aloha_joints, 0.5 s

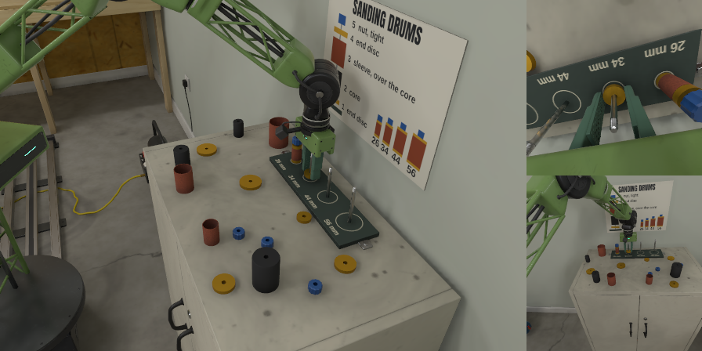R joints -6 51 75 0 54 -29, 1018 102 22, 0 0 -100, -57 82 0, 33. Torso joints 618. Base. Camera 1069 -783 656, -15 79 -59, 98 20 1
[-0.107, 0.889, 1.311, -0.003, 0.945, -0.502, 0.32, 0.618, 0.000, 0.000, 0.000]

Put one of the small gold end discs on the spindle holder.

[-0.107, 0.894, 1.316, -0.003, 0.933, -0.494, 0.41, 0.618, 0.000, 0.000, 0.000]
